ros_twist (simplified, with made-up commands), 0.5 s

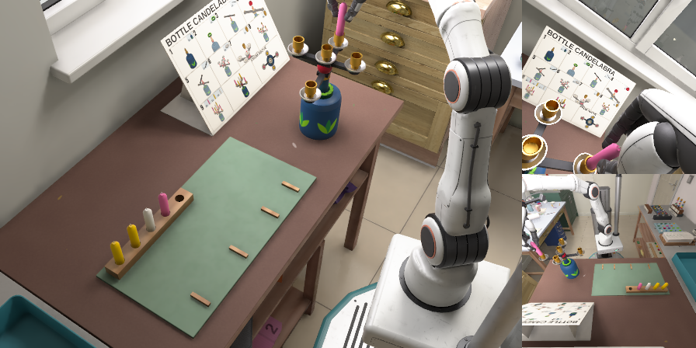R 472 -458 1092, 2 1 -100, 94 -34 2, 5, tips 17 48 176, 23 84 178, 9 64 89, -15 61 80, -31 59 72. Camera 188 834 1934, 24 -62 -75, -93 -37 1

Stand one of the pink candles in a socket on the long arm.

twist: {linear: {x: -0.001, y: 0.000, z: -0.020}, angular: {x: 0.00, y: 0.00, z: 0.00}}
gripper: {position: 0.000}
thumb: {thumb_x: 0.002, thumb_y: 0.020, thumb_z: -0.008}
index: {index_x: 0.004, index_y: -0.020, index_z: -0.010}
middle: {middle_x: 0.000, middle_y: 0.000, middle_z: 0.000}
ring: {ring_x: 0.000, ring_y: 0.000, ring_z: 0.000}
little: {little_x: 0.000, little_y: 0.000, little_z: 0.000}
